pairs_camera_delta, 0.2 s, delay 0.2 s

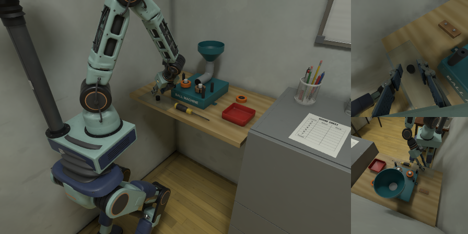R -90 -133 1198, -33 31 89, 85 -31 42, 42. Base. Camera 1425, -2 -82 -57

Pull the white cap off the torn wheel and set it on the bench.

position x=+64 y=-37 z=-36 rotation rx=+1.0 ry=+11.7 rz=+8.2 grip=-3
